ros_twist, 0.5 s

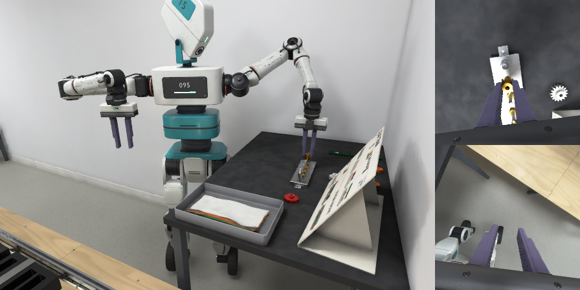R 382 -204 183, 0 -1 -100, 4 -100 1, 40. L 174 554 76, 0 0 -100, 36 93 0, 20. Base. Camera 1315 287 538, -93 -12 -35, -11 99 -3

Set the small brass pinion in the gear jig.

right_twist: {linear: {x: 0.000, y: 0.000, z: 0.000}, angular: {x: 0.00, y: 0.00, z: 0.00}}
right_gripper: {position: 0.040}
left_twist: {linear: {x: 0.001, y: 0.000, z: -0.034}, angular: {x: 0.00, y: 0.00, z: 0.00}}
left_gripper: {position: 0.000}
cmd_vel: {linear: {x: 0.000, y: 0.000}, angular: {z: 0.000}}
